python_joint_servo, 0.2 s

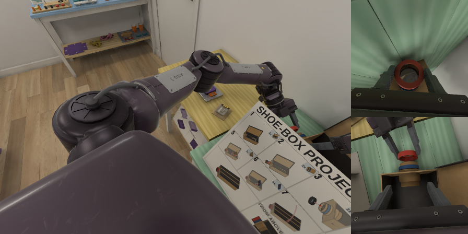R joints 92 21 -93 61 -69 13 -117, 640 -54 882, 12 35 -93, 94 -33 0, 76. L joints 79 17 -102 38 -40 49 8, 675 50 802, 6 -78 -63, 85 -29 44, 62. Torso joints 645. Base. Head 54 54. Camera 101 59 1346, 34 48 -81, 81 -59 0
right.servo_j([1.608, 0.359, -1.628, 1.071, -1.204, 0.234, -2.046])
right.gripper.move(0.076)
left.servo_j([1.375, 0.305, -1.779, 0.656, -0.700, 0.850, 0.141])
left.gripper.move(0.062)
torso.move(0.645)
base.move(0.000, 0.000, 0.000)
head.move(0.944, 0.942)

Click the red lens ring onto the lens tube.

right.servo_j([1.575, 0.318, -1.645, 1.023, -1.169, 0.227, -2.054])
left.servo_j([1.375, 0.303, -1.781, 0.651, -0.699, 0.854, 0.141])
left.gripper.move(0.053)
base.move(0.000, 0.000, 0.001)
head.move(0.942, 0.941)
